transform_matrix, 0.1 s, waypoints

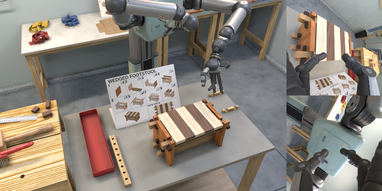R 266 -106 1371, -93 8 -35, -34 -51 79, 27, tips 0 -23 145, 23 101 131, 0 21 146, -23 102 129. L 610 -89 1141, 42 -71 -57, -22 -69 69, 36, tips 0 28 145, 23 -103 129, 0 -26 147, -23 -102 129. Base. Camera 1312 -945 1995, -64 42 -65, 57 82 -3
right matrix: 0.110 -0.340 -0.934 0.266 -0.859 -0.506 0.083 -0.106 -0.501 0.793 -0.347 1.371; gripper: 0.027; thumb: 0.000 -0.023 0.145; index: 0.023 0.101 0.131; middle: 0.000 0.021 0.146; ring: -0.023 0.102 0.129
left matrix: 0.878 -0.221 0.424 0.610 0.167 -0.688 -0.706 -0.089 0.448 0.691 -0.568 1.141; gripper: 0.036; thumb: 0.000 0.028 0.145; index: 0.023 -0.103 0.129; middle: 0.000 -0.026 0.147; ring: -0.023 -0.102 0.129
base: 0.000 0.000 0.000

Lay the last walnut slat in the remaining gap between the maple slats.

right matrix: 0.103 -0.346 -0.933 0.266 -0.865 -0.494 0.088 -0.106 -0.492 0.797 -0.350 1.371; thumb: 0.000 -0.024 0.144; index: 0.023 0.103 0.128; middle: 0.000 0.022 0.146; ring: -0.023 0.103 0.130
left matrix: 0.888 -0.306 0.343 0.628 -0.003 -0.750 -0.661 -0.097 0.460 0.586 -0.667 1.167; gripper: 0.037; index: 0.023 -0.102 0.129; ring: -0.023 -0.102 0.130
base: 0.000 0.000 0.001
